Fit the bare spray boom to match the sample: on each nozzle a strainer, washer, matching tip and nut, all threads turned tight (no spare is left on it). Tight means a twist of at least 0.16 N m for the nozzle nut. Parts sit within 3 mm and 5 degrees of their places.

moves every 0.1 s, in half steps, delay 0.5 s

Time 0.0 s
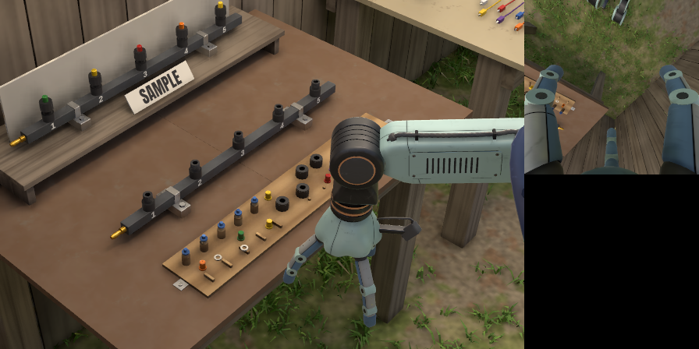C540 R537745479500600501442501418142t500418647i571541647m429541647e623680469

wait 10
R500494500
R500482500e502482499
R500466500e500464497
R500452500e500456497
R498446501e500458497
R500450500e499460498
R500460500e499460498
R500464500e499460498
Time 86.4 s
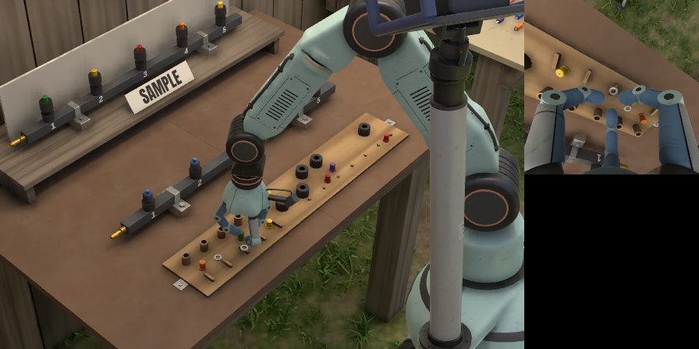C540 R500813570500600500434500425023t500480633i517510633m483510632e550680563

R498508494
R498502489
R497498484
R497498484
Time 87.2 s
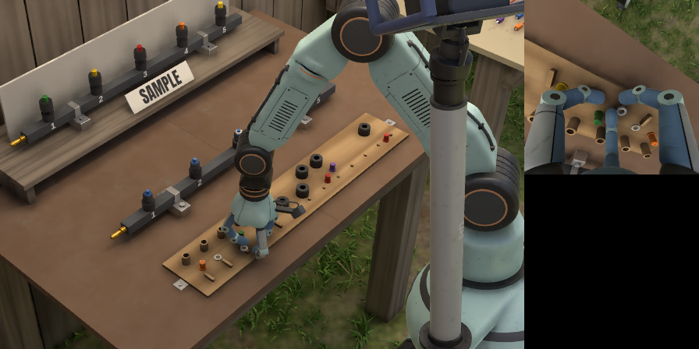C540 R502821570500600500434500425023t500480633i517510633m483510632e547683564

R498510486
R497510484
R498508483m498504504
R498504486m499502502
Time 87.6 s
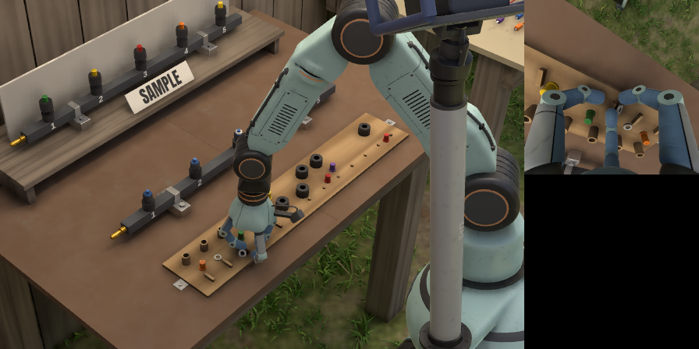C540 R502820567500600500434500425023t500480633i517510633m483509632e546683563

R499492493
R500482497500502500500m500500499
R500478500500512500500m500500499
R500478500500524500500
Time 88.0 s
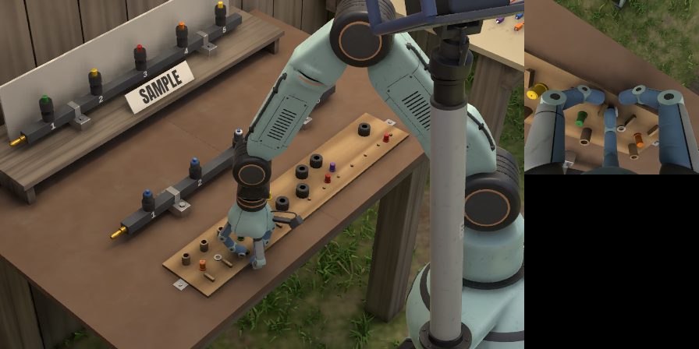C540 R501822563500600500434500425023t500480633i517510633m483509632e545684561

R498480501500530500500
R498482501500534500500
R496482501500536500500
R492484499500536500500
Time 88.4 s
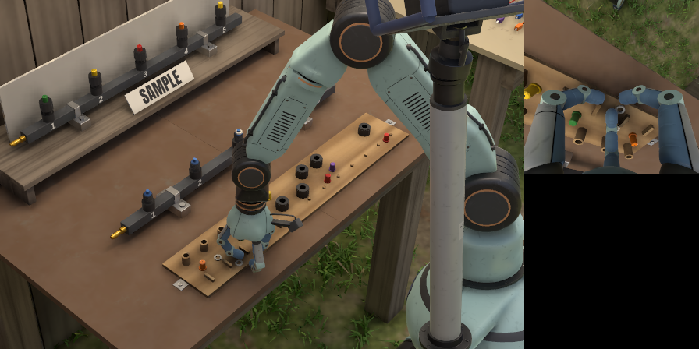C540 R501820562500600500433500426024t500480633i517510633m483510633e546682560

R489486499500536500500
R486490499500536500500
R484494500500528500500
R486498502500518500500
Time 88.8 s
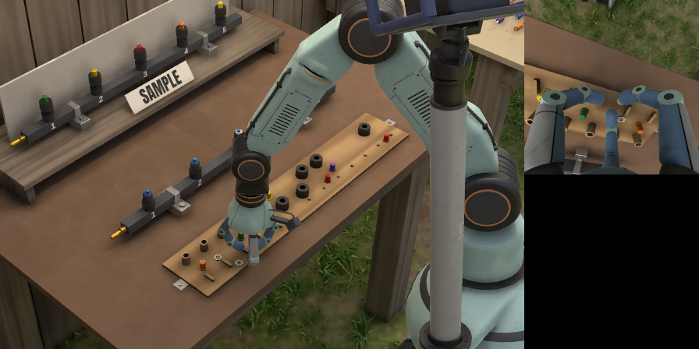C540 R501816562500600500419500441024t500480633i517510633m483510632e549681560

hold
R497500500500502500500
hold
R500502500
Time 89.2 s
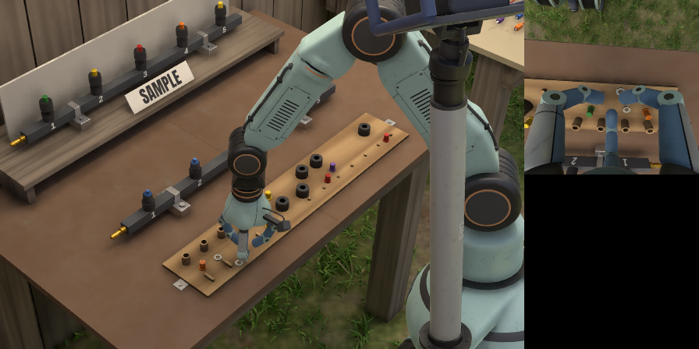C540 R498813562500600500406500467024t500480633i517510633m483510632e549680559

hold
hold
hold
R496510493
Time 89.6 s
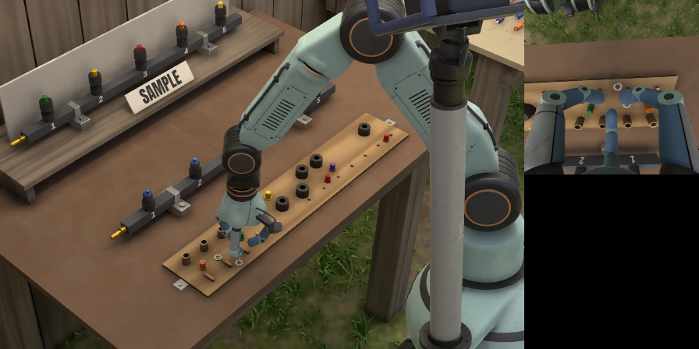C540 R496812562500600500404500473024t500480633i517510633m483510632e549680559

R492520485
R492534485
R496542493
R499538498
R500524500
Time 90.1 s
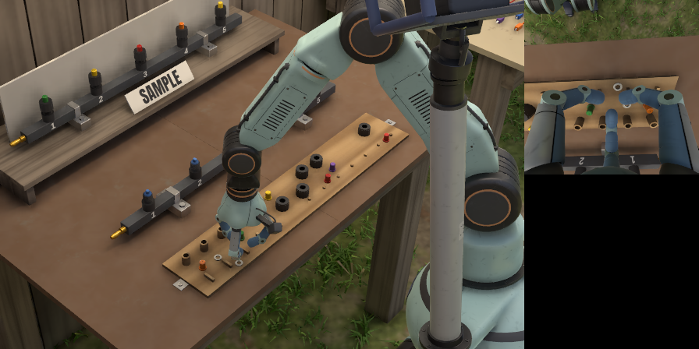C540 R496813562500600500404500472024t500480633i517510633m483510632e548681559

R500510500
hold
Rt500499500
hold
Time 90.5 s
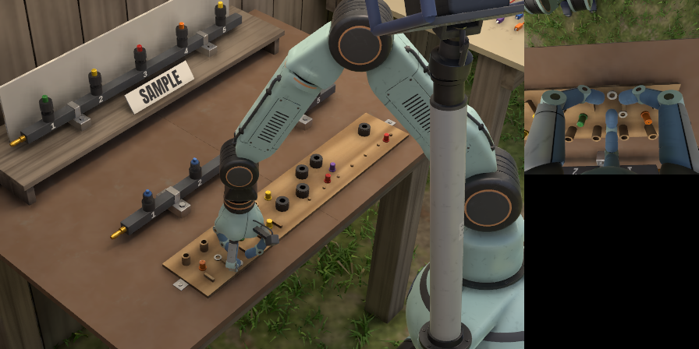C540 R495821560500600500404500472024t500480633i517510633m483510632e542686559

Rt500504500i496498500m504498500
hold
Ri496498500
Rt500504500i496498500m504498500
Rm504498501
Rt500501499i497498498m503498498
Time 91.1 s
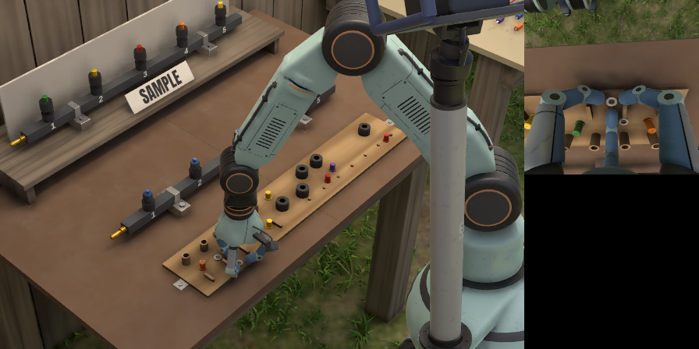C540 R495822560500600500404500472023t500480632i517510632m483510632e542686559

Rt500505497i492495495m508495495
Rt500502498i496497497m503498497
Rm503498499
R500498500t500503499i496497498m504498498
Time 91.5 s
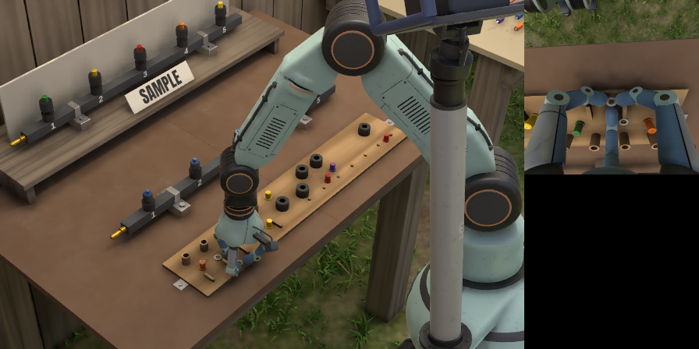C540 R495822560500600500404500472013t500486632i512507632m487508632e542686559

R500494500t500504498i495497497
R500488500i494497497m505497497
R498482501t500505497i493496496m506497496
R490476506i493496495m507496495
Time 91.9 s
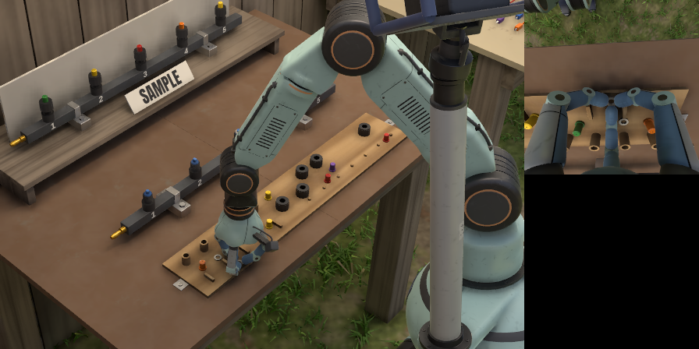C540 R495822560500600500404500472010t500486631i511507631m489506631e542686559

R478468514t500506496i492495494
R459462526499498498500m508495494
R441458536t500507496i491494493m509495494
R428456545500498500500t500506496m508495494
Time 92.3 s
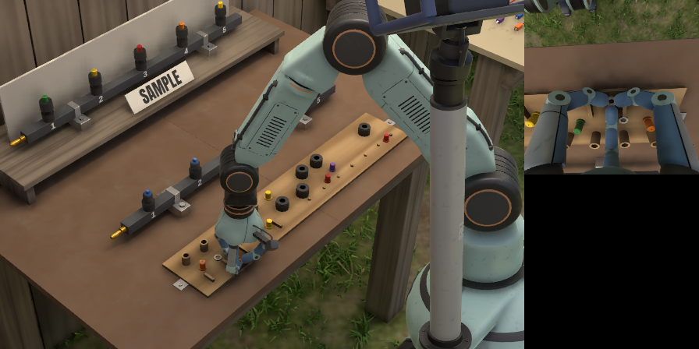C540 R495821560500600500404500472010t500486632i511506632m489506632e543685559

R423458549
R420460549500498500500i492495494m508496495
R422462547500496500500m507496495
R420462549
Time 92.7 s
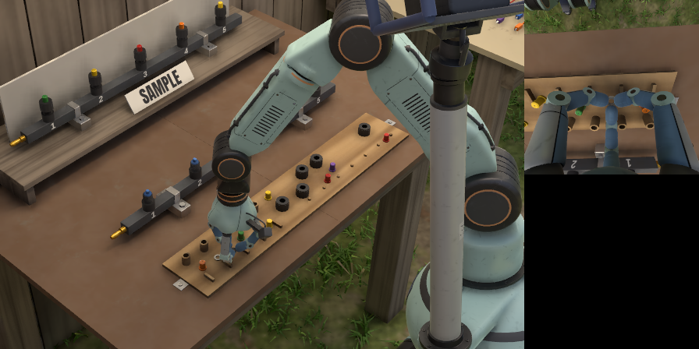C540 R490814563500600500404500472010t500487632i511506632m489506632e544684560

R420464549501498502500
R425466545
R435472541501498502500t500505497i493495495
R444478536
